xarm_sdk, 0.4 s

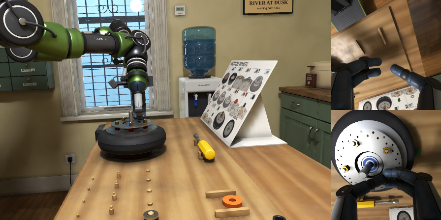R 469 17 105, 0 0 -100, 0 100 0, 0, tips 0 -7 128, 12 4 129, -12 4 128. L 444 359 169, 0 0 -100, 49 87 0, 16, tips 0 17 129, 12 -16 131, -12 -16 131. Base. Camera 486 -800 284, 7 98 -18, 100 -8 -4
right.set_servo_cartesian([469.1, 17.2, 105.3, -179.8, 0.0, -179.8])
right.set_gripper_position(0)
right.move_thumb(0.0, -6.9, 127.6)
right.move_index(11.5, 4.4, 128.6)
right.move_middle(-11.5, 4.0, 128.5)
left.set_servo_cartesian([443.9, 359.2, 168.8, -179.9, 0.0, 150.3])
left.set_gripper_position(108)
left.move_thumb(0.0, 17.2, 129.2)
left.move_index(11.5, -15.8, 130.6)
left.move_middle(-11.5, -16.0, 130.9)
base.move(0.0, 0.0, 0.0)

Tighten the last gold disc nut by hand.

right.set_servo_cartesian([470.6, 21.0, 108.2, -179.9, -0.3, -138.6])
right.set_gripper_position(80)
right.move_thumb(0.0, -15.1, 130.2)
right.move_index(11.5, 13.2, 131.1)
right.move_middle(-11.5, 14.5, 130.9)
left.set_servo_cartesian([443.9, 360.0, 168.5, -179.9, 0.0, 150.3])
left.set_gripper_position(109)
left.move_index(11.5, -16.2, 131.0)
left.move_middle(-11.5, -15.4, 130.9)
base.move(-0.1, 0.0, 0.0)
